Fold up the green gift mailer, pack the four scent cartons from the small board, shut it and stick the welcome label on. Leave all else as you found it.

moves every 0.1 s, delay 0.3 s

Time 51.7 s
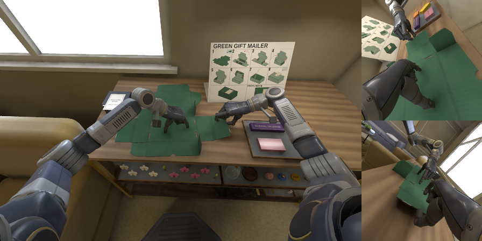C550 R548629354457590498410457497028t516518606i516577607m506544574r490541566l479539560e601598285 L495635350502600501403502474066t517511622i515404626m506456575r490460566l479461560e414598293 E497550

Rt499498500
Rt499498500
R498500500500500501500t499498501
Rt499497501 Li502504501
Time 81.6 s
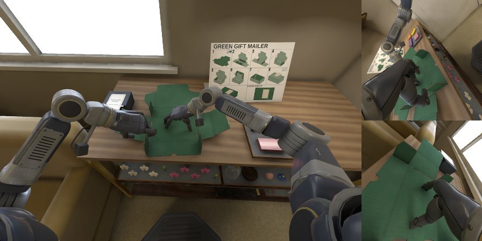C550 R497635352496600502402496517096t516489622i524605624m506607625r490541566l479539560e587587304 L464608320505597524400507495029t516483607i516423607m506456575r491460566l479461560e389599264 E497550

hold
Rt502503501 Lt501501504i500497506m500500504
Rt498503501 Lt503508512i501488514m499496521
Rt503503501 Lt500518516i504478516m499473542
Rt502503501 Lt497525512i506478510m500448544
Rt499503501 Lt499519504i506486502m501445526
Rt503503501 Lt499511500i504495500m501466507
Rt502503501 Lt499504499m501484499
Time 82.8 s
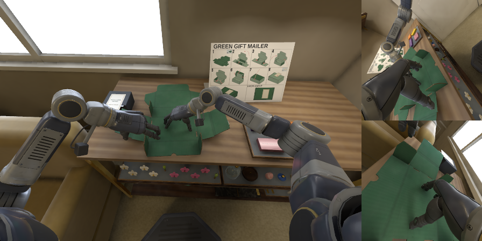C550 R497635352496600502402496517096t516489622i524605624m506607625r490541566l479539560e587587304 L464608320505597524400507495096t515512623i523394624m506395625r491460566l479461560e389599264 E497550

Rt503503501 L499512500i500511500m500512500
Rt502503501 L499513500t500491499i500510499m500512500
Rt499503501 L500513500t500488500i500511500m500512500
Rt503503501 L500513501t500485500i500512500m500512500
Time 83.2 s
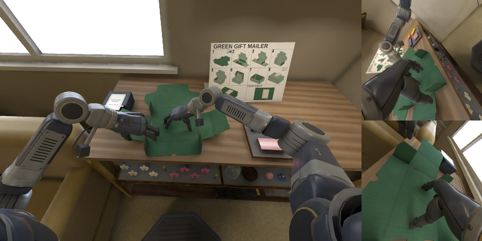C550 R497635352496600502402496517096t515489622i524605624m506607625r490541566l479539560e587587304 L464610320505597524400507495077t515499625i523408626m506407625r491460566l479461560e389600263 E497550

Rt502503501 L499512501t500496500i500501500m500501500
Rt499503501 L499512500t501485498i500507499m500506499r500500498l500500498
Rt503503501 L499513500t500498500i500505500m500504500r499500500l500501500
Rt502503501 L500513500t500497500i500505500e501504494
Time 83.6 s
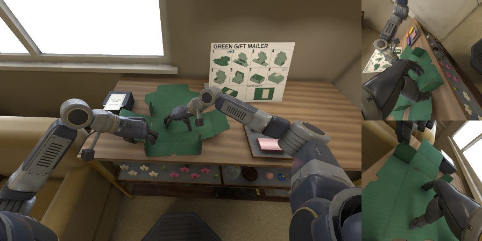C550 R497635352496600502402496517096t515489622i524605624m506607625r490541566l479539560e587587304 L464615320505597524400507495052t515487624i523420625m506420625r491460566l479461560e391603260 E497550

Rt500503501m500501501 L500513500t500492499i500505500m500505499r500499500l501500500
Rt503503501 L499512501t500501500i501500500m500501500r500499500l501500500
L499512501i500499500
Rt500503501 L500512500t500505501r500500501
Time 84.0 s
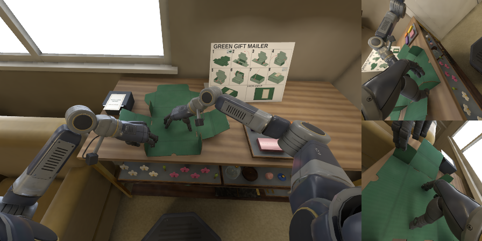C550 R497635352496600502402496517096t516489622i524605624m506607625r490541566l479539560e587587304 L464621320505597524400507495040t515480624i523426625m506425625r490460566l478461559e392606257 E497550

Rt503503501 L500509500
Rt502503501
Rt500504501
Rt503503501
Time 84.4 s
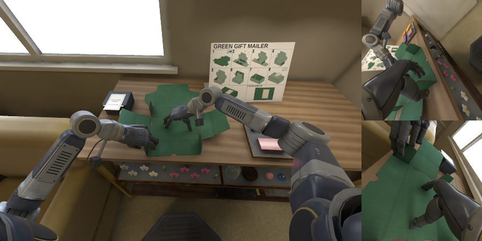C550 R497635352497600502402496517096t516489622i524605624m507606625r490541566l479539560e587587304 L464626320505597524400507495039t515480624i524426625m506426625r490459566l479461559e393608255 E497550

Rt502503501
Rt499503501 Lt500494500i500504500m500504500
Rt503503501
Rt502503501m499502501 Lt500495500i500504500m500504500
Rt500504501 Lt500496500i500504500m500504500
Rt503503501 Lt500496500i500504500m500504500
Rt502503501 Lt500496500i500504500m500504500
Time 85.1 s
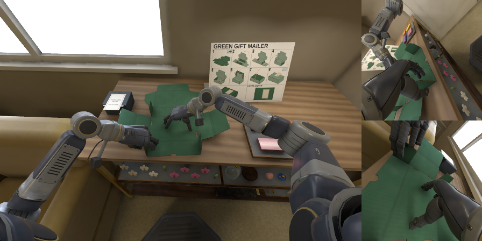C550 R497635352497600502402496517096t516489622i524605624m507606625r490541566l479539560e587587304 L464627320505597524400507495033t515476624i523429625m506429625r490460566l479461559e394609254 E497550

Rt499503501 Lt500496500i500504500m500504500
Rt503503501m499501502 Lt500496500i500504500m500504500
Rt502503501 Lt500496500i500504500m500504500
Rt499503501 Lt500496500i500505500m500505500
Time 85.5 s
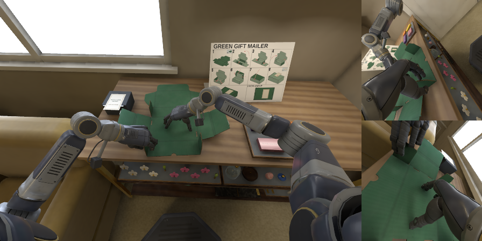C550 R497635352497600502402496517096t516489622i524605624m506607625r490541566l479539560e587587305 L464627320505597524400507495024t515472624i523433625m506433625r490460566l479461559e394609254 E497550

Rt503503501 Lt500496500i500505500m500505500
Rt502503501 Lt500496500i500505500m500505500
Rt500503501 Lt499495500i500505500m500505500
Rt503503501 Lt499495500i500505500m500505500
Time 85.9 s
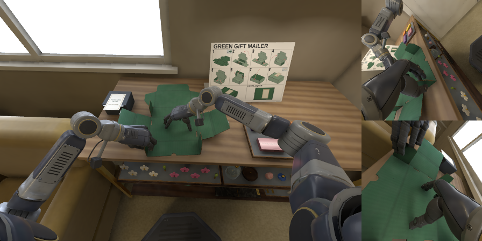C550 R497635352497600502402496517096t516489622i524605624m506606625r490541566l479539560e587587304 L464627320505597524400507495013t515467624i523438625m506439625r490460566l479461559e394609254 E497550

Lt500495500i500505500m500505500
Rt500503501 Lt500499500i500503500m500501500
Rt503503501 Lt502482493i498507497m499507496r500500498l500499499
Lt504466481i496515492m499515490r500500497l500500498
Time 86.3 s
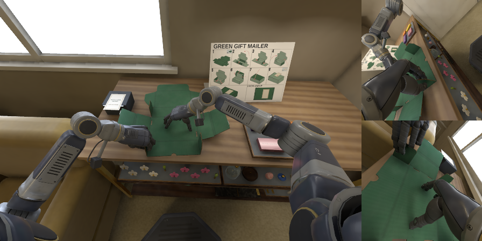C550 R497635352496600502402496517096t516489622i524605624m506606625r490541566l479539560e587587304 L464627320505597524400507495002t515462625i523445626m506445625r490460566l479461559e394609254 E497550

Lt507457472i495520488m498520486r500500497l500500497
Lt507459473i496521488r500500497l501500497
Rt499504500 Lt508460474m500521487r500500497
Rt502503501 Li495521489r500500497l501499498
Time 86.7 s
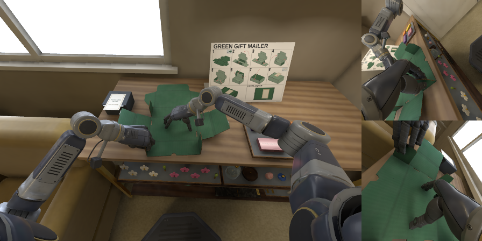C550 R497635352496600502402496517096t516488622i524605624m506606625r490541566l479539560e587587304 L464627320505597524400507495000t515459624i522447625m505446625r490460565l479461558e394609254 E497550

Rt503503501 Lr500500497l500500498
Rt502503501
Rt501503501 Lt506460475r500499497l500500498
Rt503503501m499502501
Rt502503501 L499498501498500500500
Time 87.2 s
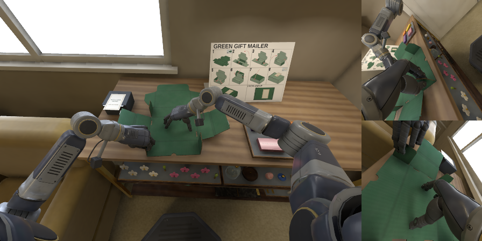C550 R497635352496600502402496517096t516488622i524605624m506606625r490541566l479539560e587587304 L464627321505597524400507495000t515458623i523447625m507446625r490460560l479460554e394609254 E497550

Rt501503501 L499495504496500500500r499499498l500499499
Rt503503501 L499493508494500500500
Rt502503501 L499492511493500500500
Rt501503501 L499491513492500500500m498521486r500498499l500499499
Rt503503501 L499491515491500499500
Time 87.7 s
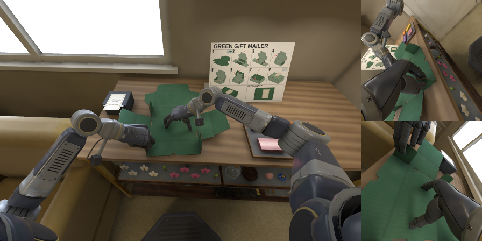C550 R497635352496600502402496517096t516488622i524605624m506606625r490541566l479539560e587587304 L464626321505598521400507495000t515458623i523447625m507446625r490459557l479460552e393608257 E497550

Rt502503501 L499491518490500499500
Rt500503501 L499491521490500499500
Rt503502501 L500493523489501499500
Rt502502501 L500496524489501499500m498523485
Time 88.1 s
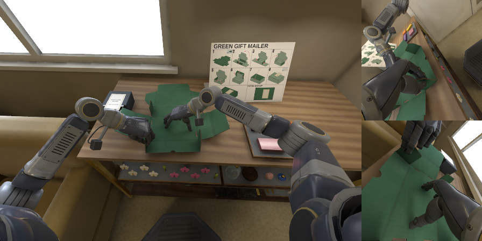C550 R497635352497600502402496518096t516489622i524605624m505607625r490541566l479539560e587587304 L464624325505599510400506495000t515458623i524447625m506446625r490457556l478459551e393602266 E497550

Rt501502500m503499501 L500499526489500499500
L500503526489500500500e513484527
Rt503501500m504498502 L500507524490500500500e513486523
Rt502501501 L500509519492500500500t505461475i495520490m497524483
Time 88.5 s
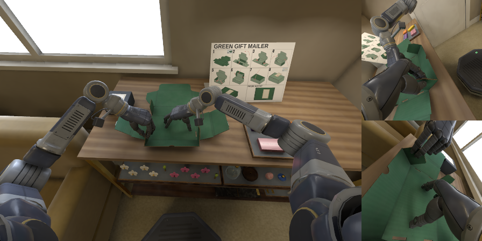C550 R497635352497600503402497518096t516490623i524605624m503608625r490541566l479539560e587587305 L464621333507599489400506496000t516458623i524447625m506446626r490457556l478458551e396596279 E497550

Rm505497502 L499510515494500500500
Rt500501500m506496502 L499510512495500500500
Rt503501500 L499510508497499500500
Rt500501500m506495502
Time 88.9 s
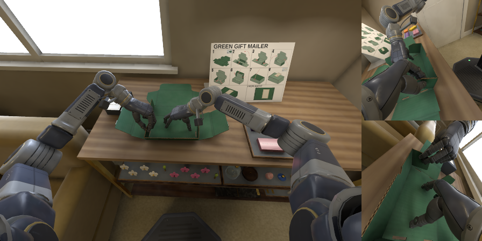C550 R497635352497600503402497519096t516491623i524605624m503609625r490541566l479539560e587587305 L463622341508596473400507496000t515458623i524448625m507445626r490457556l478458551e402590290 E497550

Rm506495502 Lt505462477m497525482
Rt502501501m506494502 L500506501
Rt501501501m507494502
Rt501501500 Lt503474487i497513494m498518489
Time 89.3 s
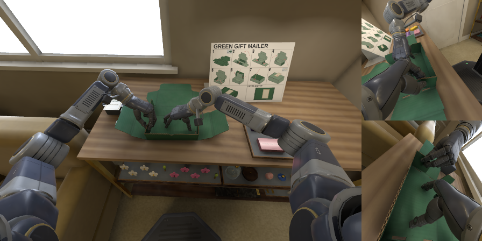C550 R497635352497600503402497519096t517490622i524605624m504609625r490541566l479539560e587587305 L463623344509594466400507495000t515457623i524447625m507445626r490457556l478458551e405589293 E497550

Rm506493502 Lt501493498i499503499m500504498
Rt498502500 L500505500502500501500t500501500i500499500m500499500
Rt500502500m505492502 L499504498t500502500i500498500m500498500
Rt497502501 L499498498t500503500i500497500m500497500
Rt502502501m505492502 L499481499t500505500i500495500m500494500r500501501l500500501
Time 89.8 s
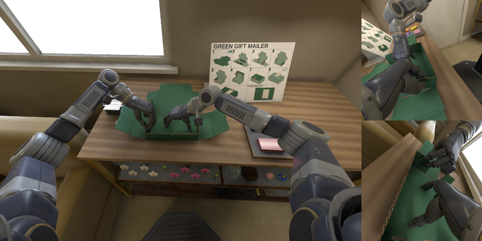C550 R497635353497600503402497519096t517490622i524605624m506609625r490541566l479539560e587587305 L463623344509594467400507495000t515458623i524447625m507444627r490457556l478458551e405589293 E497550

Rm505491502 L500466502501500500500t500515500i499486500m500488499r500502504l500501504
L500465508503500500500t500518501i500483500m499485499r500501503l500501503e499480509
Rt499502501 L500474516505499500500r500502506l501502505
Rt502502501m505490503 L499487529508499501500r500501504l501500503
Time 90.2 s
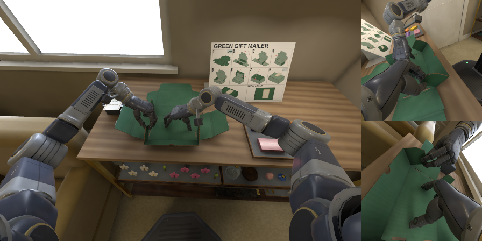C550 R497635352497600503402497519096t517489622i524605624m506608625r490541566l479539560e588587304 L463620343508594468400507495005t515462624i524443625m507440627r490457556l478458551e405588292 E497550

Rt501502501 L498497540510499501500t500503500r500500504l500500503
Rt500502501 L498503546512499501500r500500502l500500502
Rt502502500m504490502 L498505548513499501500r500500502e523483518
Rt501502500m504489502 L498505549514499501500r500500502e526481518
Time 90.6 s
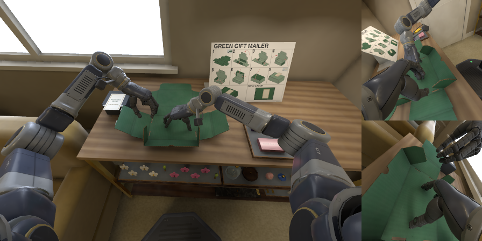C550 R497635352497600503402497519096t517489622i524605624m507608625r490541566l479539560e587587304 L463609351508597476400507495038t515479625i524427625m506425626r490459562l478460556e406580297 E497550

Rt502502500 L498504543513499501500r500500502l501500501e526483516
L499503524508500500500
Rt501503501 Lr500501501
Rm503489503 L499500500l500501501
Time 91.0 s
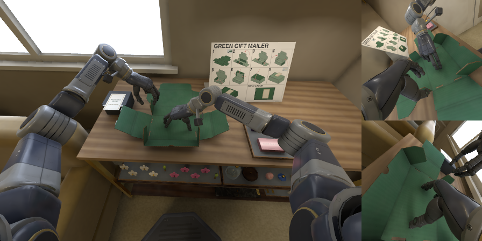C550 R497635352497600503402497519096t517489622i524605624m507608625r490541566l479539560e587587304 L462611372507600493400506495040t515480624i524426625m506425626r490459565l478460558e416573304 E497550

Rt500503501
Rt498503501
Rt502502501m503488503
hold
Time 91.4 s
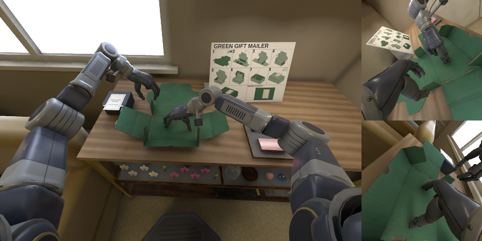C550 R497635352497600503402496519096t517489622i524605624m507607625r490541566l479539560e587587304 L461612379507600500400507495040t515480624i524426625m506425626r490460566l479461559e420570307 E497550

Rt501502501m502488502 L501501499
Rt498503500
Rt502503501m502488502
Rt501503501
Rt501503501
Rt503503501
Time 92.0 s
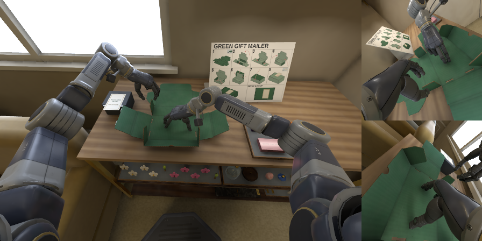C550 R497635352497600503402496519096t516489622i524605624m507607625r490541566l479539560e587587304 L462612379507600500400507495040t515480624i524426625m506425626r490460566l479461560e420571307 E497550

Rt502503501m502488503
Rt500503501
Rt498503501
Rt502503501m502487503
Rt501503501
Rt498503501
Rt502503501
hold
Rt498503501
Rt503503501
Rt502503501
Rt499503501m503486503
Rt503503501
Rt502503501
Rt499503501
Rt502503501
Rm502486502
Rt499503501
Rt502503501
hold
Rt499504501
Rt503503501
Rt502503501 L501502500
Rt499504501 L501513501503501500500
Rt502503501 L502525503507502500500
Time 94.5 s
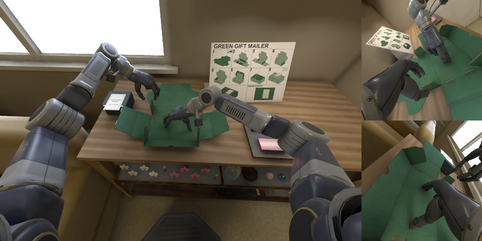C550 R497635352497600503402496518096t516488622i524605624m506607625r490541566l479539560e587587304 L462612379507600500400507495040t515480624i524426625m506425626r490460566l479461560e420571307 E497550

L502531504508503500500
Rt498504501 L502529504508503500500
Rt502503501m503486503 L501518503
L500506501
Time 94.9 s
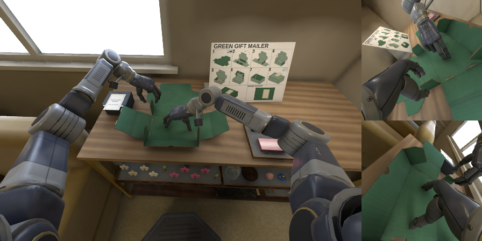C550 R497635352497600503402496518096t516488622i524605624m506607625r490541566l479539560e587587304 L462619380507600507400507498040t515480624i524426625m506425626r490460566l479461560e419574306 E497550

Rt498504501
Rt502503501
Lt500497500i500502500m500503499
Rt501503501 Lt500495500i500504500m500506499
Rt503503501 Lt500495500i500504500
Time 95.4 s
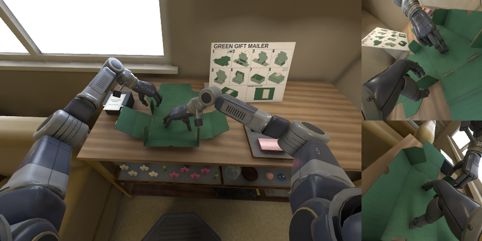C550 R497635352496600503402496519096t516489622i524605624m506607625r490541566l479539560e587587304 L462625381507599512400507500040t515480624i524426625m506425626r490460566l479461560e419579304 E497550

Rt502503501 Lt500495500i500504500m500504500
Rt500503501 Lt500496500i500504500m500504500
Rt503503501 Lt500496500i500504500m500504500
Rt502503501 Lt500496500i500504500m500504500
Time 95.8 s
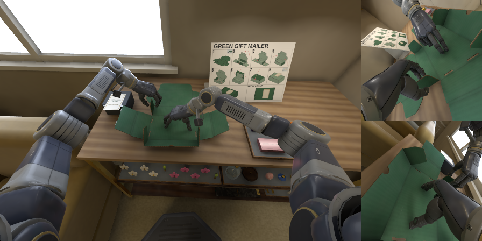C550 R497635352496600503402496518096t516489622i524605624m506607625r490541566l479539560e587587304 L462625381507599512400507500030t515476624i524430625m506431625r490460566l479461560e419579304 E497550

Rt500503501 Lt500496500i500504500m500504500
Rt503503501 Lt500496500i500504500m500504500
Rt502503501 Lt500496500i500504500m500504500
Rt500503501 Lt500495500i500504500m500504500
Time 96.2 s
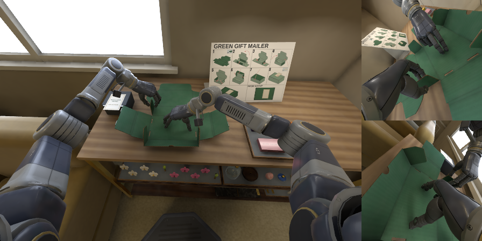C550 R497635352496600503402496518096t516489622i524605624m507607625r490541566l479539560e587587304 L462625381507599512400507500020t515471624i524435625m506435625r490460566l479461560e419579304 E497550

Rt503503501m502485503 Lt500495500i500504500m500504500
Rt502503501 Lt499495500i500505500m500504500
Rt500503501 Lt499495500i500505500m500504500
Rt503503501 Lt500495500i499505500m500504500
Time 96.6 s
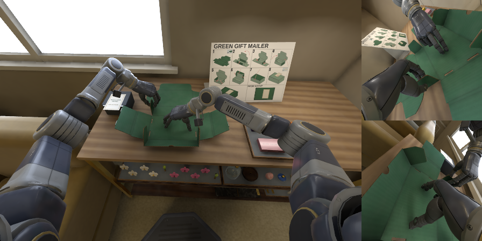C550 R497635352496600503402496518096t516489622i524605624m506607625r490541566l479539560e587587304 L462625381507599512400507500010t516465625i524440625m506440625r490460566l479461560e419579304 E497550

Rt502503501 Lt500495500i499505500m500504500
Rt500503501m502485502 Lt500495498m500501499
Rt503503501 Lt503477490i498510496m499509495r500499498l500499498
Rt502503501 Lt505462479i496517491m499516490r500500497l501500497
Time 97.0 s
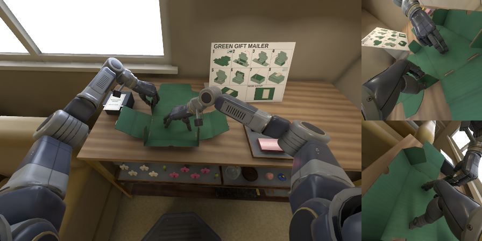C550 R497635352496600503402496518096t516489622i524605624m506607625r490541566l479539560e587587304 L462625381507599512400507500001t515461625i524445626m506445625r490460566l479461560e419579304 E497550

Rt501503501 Lt507456472i495522488m498520488r500500497l501500497
Rt503503501 Lt507458472m499520487r500500497l501499497
Rt502503501 Lt507458472i493521488r500500497l501500497
Rt500504501 Lt507458473i495522488r500500497l500500498
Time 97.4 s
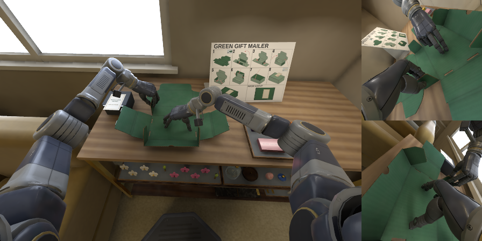C550 R497635352496600503402496518096t517488622i524605624m506606625r490541566l479539560e587587304 L462625381507599512400507500000t515458624i526447625m504446624r490460564l479461558e419579304 E497550

Rt503503501 Lr500500497l500500498
Rt502503501
Rt500504501m502486503 Lr500499497l500499498
Rt503503501 L501499499501500500500
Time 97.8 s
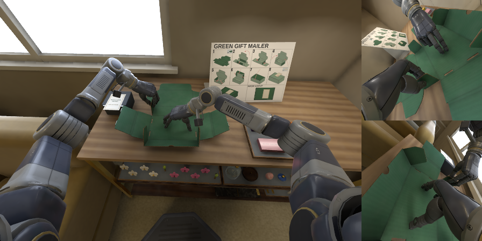C550 R497635352496600503402496518096t516488622i524605624m506606625r490541566l479539560e587587304 L462625381507599512400507500000t515457624i524446625m507446624r490460561l479461554e419579304 E497550

Rt502503501 L500498497503500501500
Rt500503501 L500496493504500500500r499499499l500499499
Rt498504501 L500495490506500500500
Rt502503501 L500494487507500500500
Rt501503501 L501494484508500500500r500499499l500499499e477511482
